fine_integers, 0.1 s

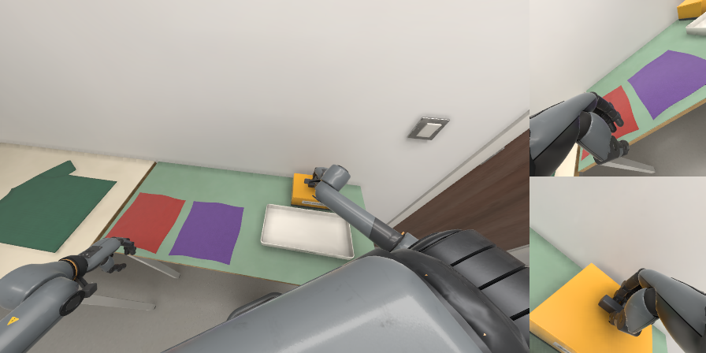R 479 -419 92, 2 -1 -100, 88 -48 2, 10, tips 17 35 123, 25 61 124, 6 61 124, -14 43 56. L 425 335 131, 0 0 -100, -90 43 0, 24, tips 17 -26 123, 25 -67 124, 6 -67 124, -13 -41 66. Base. Camera 116 -25 739, 59 -23 -77, -36 -93 0
47856,-41905,9205,26850,15896,196,981,1653,3455,12287,2479,6106,12421,560,6067,12443,-1359,4311,5620,42546,33494,13123,-16807,26512,21,2429,1707,-2625,12310,2537,-6728,12427,560,-6680,12434,-1315,-4070,6646,0,0,0

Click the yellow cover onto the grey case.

47753,-41864,8697,26912,15913,89,0,2052,6130,11195,2377,4813,11983,560,4655,11765,-1348,4317,5608,42818,33344,13091,-16816,26529,76,2485,1713,-2602,12313,2535,-6734,12425,560,-6679,12434,-1335,-4058,6589,2,0,1
